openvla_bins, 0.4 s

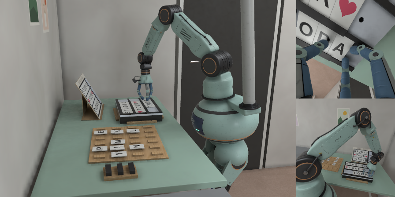R -15 -5 1849, 2 99 14, -18 -13 97, 42, tips 0 -49 147, 17 9 146, -17 9 146. Base. Camera 541, 0 -97 -26

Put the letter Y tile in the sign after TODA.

132 133 111 128 128 127 76 128 128 128 128 128 128 128 128 128 128 128 128
